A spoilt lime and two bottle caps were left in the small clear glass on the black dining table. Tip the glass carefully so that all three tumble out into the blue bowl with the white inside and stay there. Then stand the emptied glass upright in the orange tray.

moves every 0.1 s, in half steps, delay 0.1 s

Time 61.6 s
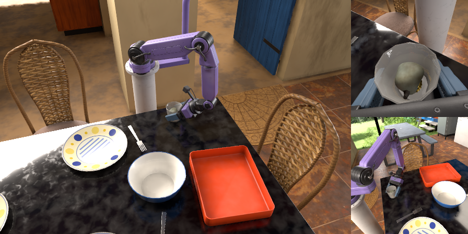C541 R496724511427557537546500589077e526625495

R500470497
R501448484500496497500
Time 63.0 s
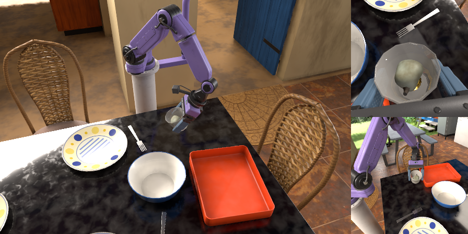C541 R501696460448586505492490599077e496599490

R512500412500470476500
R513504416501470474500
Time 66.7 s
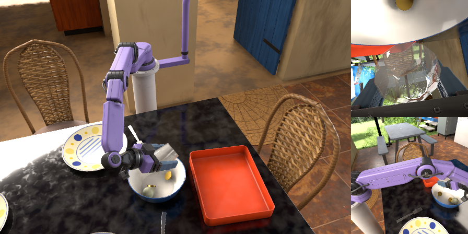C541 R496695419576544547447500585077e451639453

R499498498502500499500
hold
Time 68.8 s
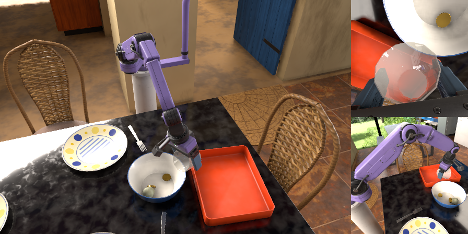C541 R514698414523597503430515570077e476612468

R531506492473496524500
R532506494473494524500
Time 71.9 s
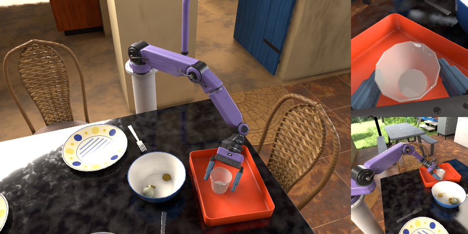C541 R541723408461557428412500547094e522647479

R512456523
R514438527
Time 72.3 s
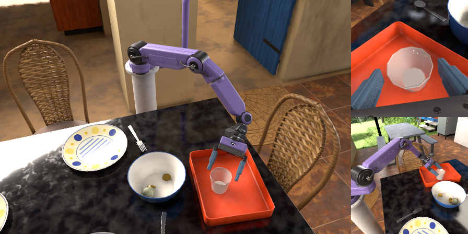C541 R543711413461557428412500547094e522638483

R507400520500514500500e494446519
R503400515500520500500
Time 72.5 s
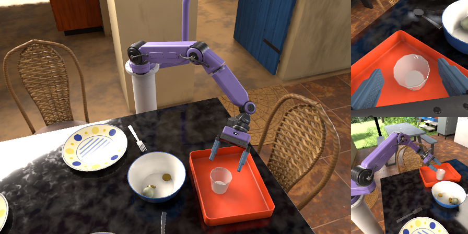C541 R544700415459557429413500550094e522630485

R498404511500524500500
R499420508500522500500
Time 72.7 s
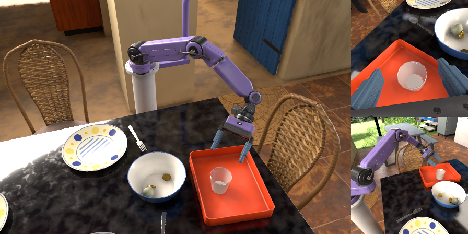C541 R545689417454558433418500557094e521625487

R499442506501518502500
R500466503500512503500
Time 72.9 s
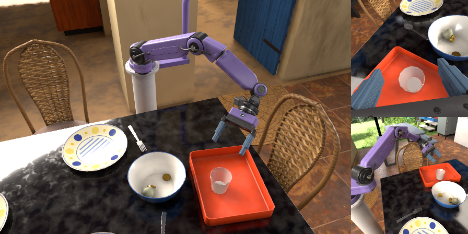C541 R545681418448558437423500563094e522622487

R500486500498504501500
hold
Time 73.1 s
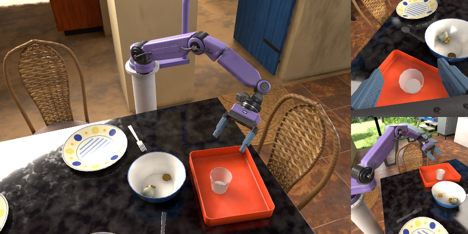C541 R545678418446557439425500566094e523622487

hold
hold
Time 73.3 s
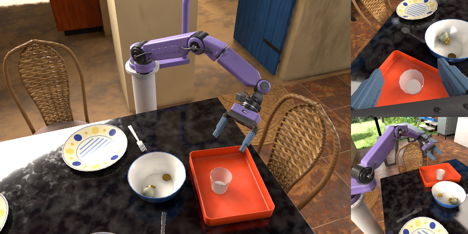C541 R544678418446557438425500566094e522621487

hold
hold
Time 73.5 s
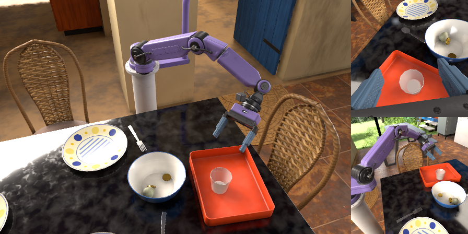C541 R544678418446557438425500566094e522621487

hold
hold
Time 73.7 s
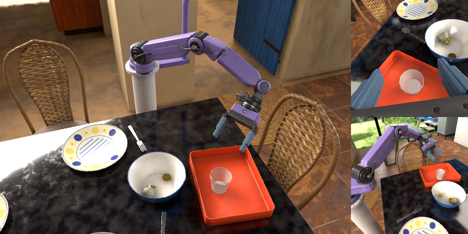C541 R544678418446557438425500566094e522621487

hold
hold
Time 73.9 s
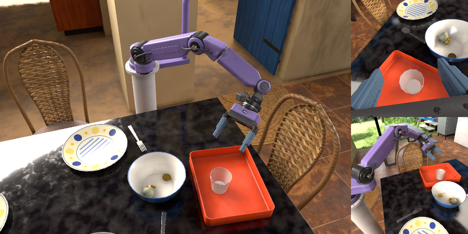C541 R544678418446557438425500566094e522621487

done
